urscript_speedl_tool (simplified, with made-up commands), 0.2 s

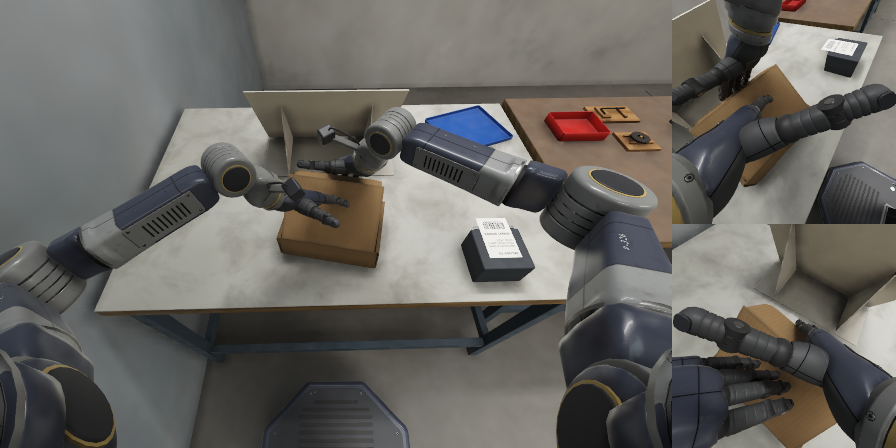R -2 533 442, -30 89 -35, -16 31 94, 96, tips 123 3 33, 26 144 96, 4 153 102, -18 145 98, -40 125 83. L -37 519 329, 23 90 -37, -59 -17 -79, 96, tips 122 -2 32, 27 -143 97, 4 -153 102, -17 -146 97, -40 -123 85. Base. Head 0 55. Camera 1460, 0 82 57, 100 0 0

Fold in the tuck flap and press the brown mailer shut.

right: speedl(in_tool([0.010, -0.016, 0.033, 0.47, 0.05, 0.22]), a=5)
right: rq_move(0)
right: set_thumb([0.000, 0.000, 0.000])
right: set_index([0.004, 0.005, -0.005])
right: set_middle([0.000, 0.000, 0.000])
right: set_ring([0.000, 0.000, 0.000])
right: set_little([0.002, 0.003, -0.005])
left: speedl(in_tool([-0.009, -0.014, 0.008, 0.00, 0.00, 0.00]), a=5)
left: rq_move(1)
left: set_thumb([0.000, 0.000, 0.000])
left: set_index([0.000, 0.000, 0.000])
left: set_middle([0.000, 0.000, 0.000])
left: set_ring([-0.001, -0.005, -0.007])
left: set_little([0.000, 0.000, 0.000])
set_base([0.000, 0.000, 0.00])
set_head([0.00, 0.00])
